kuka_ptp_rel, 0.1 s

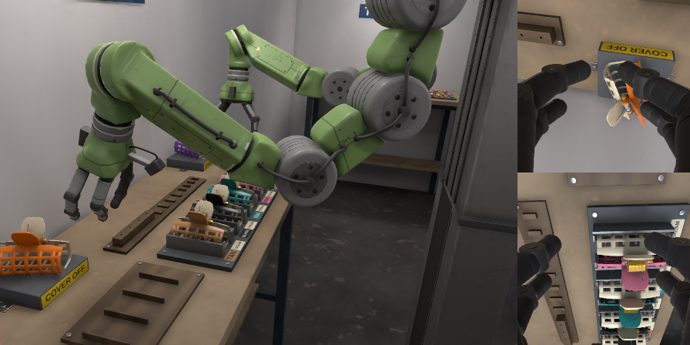R joints 7 -19 81 52 124 153 -68, 483 -214 1012, 0 13 -99, -100 0 0, 65, tips 18 -41 147, 18 40 147, -18 54 148, -18 -55 147. L joints 25 6 33 88 142 142 20, 548 332 1019, 35 -16 -92, 0 98 -17, 20, tips 19 18 147, 18 -18 147, -18 -40 147, -18 41 147. Torso joints 793. Base. Camera 127 899 1333, 23 -91 -35, -96 -26 4

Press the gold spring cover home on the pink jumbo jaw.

R: PTP_REL {A1 1.46, A2 1.67, A3 0.94, A4 -3.35, A5 1.30, A6 -0.79, A7 -0.69}
R: GRIP(90.3)
R: SET_middle({middle_x 0.0, middle_y -1.2, middle_z -0.9})
R: SET_ring({ring_x 0.0, ring_y 1.3, ring_z -0.9})
L: PTP_REL {A1 0.03, A2 0.42, A3 -0.63, A4 0.61, A5 -0.51, A6 0.75, A7 -0.46}
L: GRIP(20.2)
SET_torso({t1 -1.4})
